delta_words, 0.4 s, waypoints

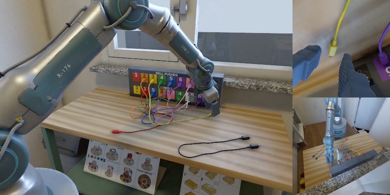R 269 414 822, 34 85 40, -31 -30 90, 34. Base. Camera 460, -1 40 91, 100 3 0

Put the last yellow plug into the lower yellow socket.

R down 20 near 2 close 17 B500500500
